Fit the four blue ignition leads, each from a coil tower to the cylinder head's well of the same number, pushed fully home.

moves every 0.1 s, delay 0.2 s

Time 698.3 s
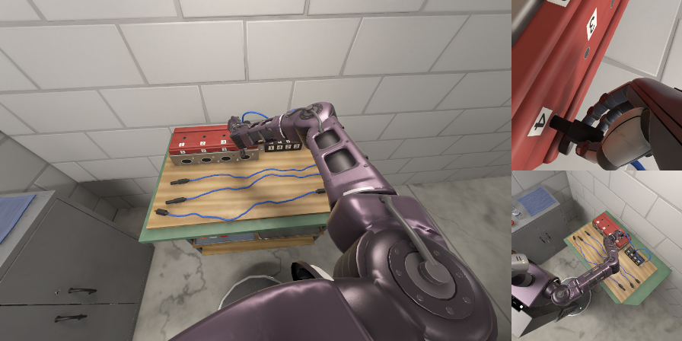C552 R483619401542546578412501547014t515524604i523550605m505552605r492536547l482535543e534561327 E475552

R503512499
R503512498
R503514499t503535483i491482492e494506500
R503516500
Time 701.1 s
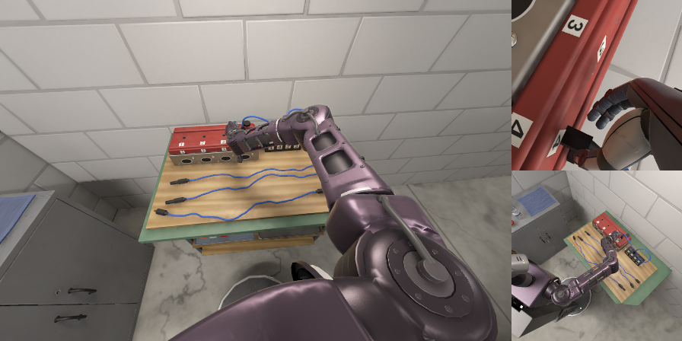C552 R480621396543546578412502547032t512517605i520561605m506561605r492534552l482533548e533561326 E475552

hold
Rr500500502
Rr500500501
R500499499
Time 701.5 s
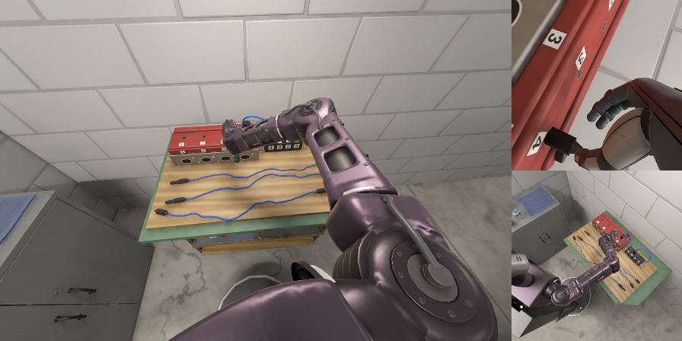C552 R478617393543546578412502547031t513518605i520561605m506561605r492534555l482533550e533558327 E475552

R500499498
R504499495500501501500
R509499491500502502500
R517499485499504504500
R525499478499506506500
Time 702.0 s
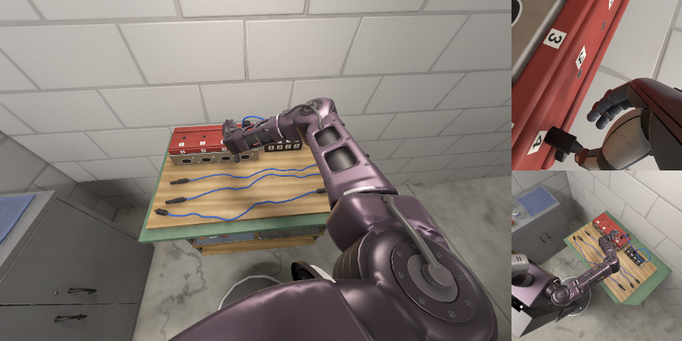C552 R479617392543546578412501548031t513518605i520561605m506561605r492534555l482533550e534558327 E475552

R534499472498509507500e532496497
R541500469498510508500
R546502472498511509500
R549505477498512510500
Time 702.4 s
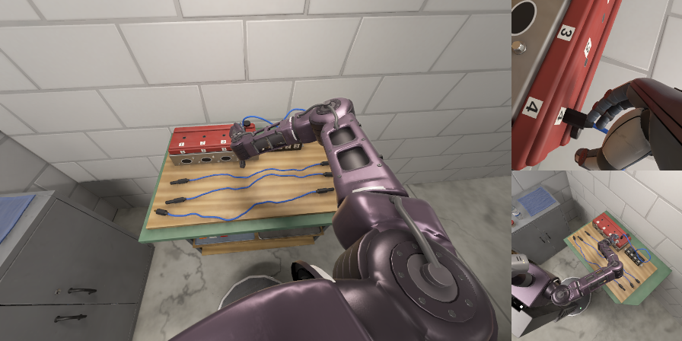C552 R489617385545551573416496555030t513518605i520561605m506561605r492534555l482533550e544557326 E475552

R552507486498512510500
R554510491497512510500e542502483
R556511496498512510500e538501482
R557512498498512510500e537500480
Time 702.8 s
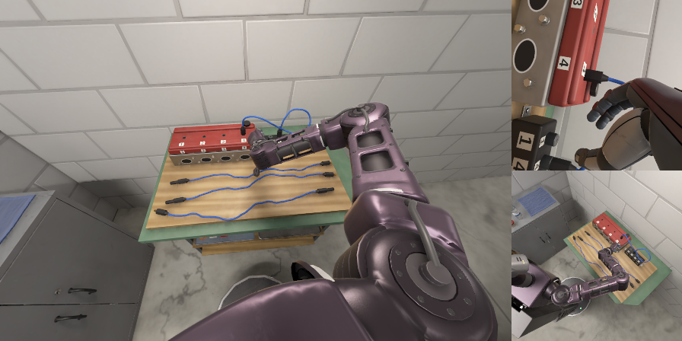C552 R508619376548559564427487567030t513518605i520561605m506561605r492534555l482533550e560558322 E475552

R557512500498511509500
R557513500497511510500
R556512500498512510500
R557512500498512510500
